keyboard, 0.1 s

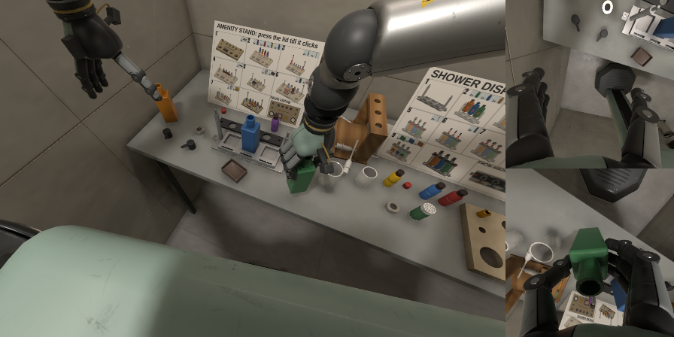R 131 432 283, 1 100 -1, -98 1 -19, 44, tips 0 -31 144, 23 30 147, 0 31 147, -23 31 147. L -295 292 401, 0 100 0, 98 0 -20, 126, tips 0 76 145, 23 -74 147, 0 -74 147, -23 -74 147. Base. Head 12 57. Camera 597, 0 84 54, 100 0 0

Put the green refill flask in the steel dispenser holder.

R> a13 w8 q7 x15
